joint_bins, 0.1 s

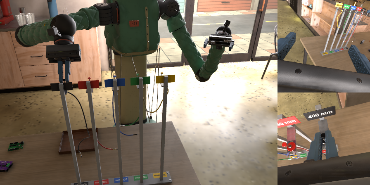R joints 82 61 -67 90 56 -67 39, 973 -533 478, 73 -12 -67, -16 -99 0, 9. L joints 24 22 0 126 -122 61 -13, 766 204 449, 75 -66 -8, -66 -75 0, 110. Torso joints 751. Camera 1742 -508 815, -84 26 -48, 30 95 -1

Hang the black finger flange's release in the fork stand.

128 128 128 128 128 128 128 101 128 128 128 128 128 128 128 255 128
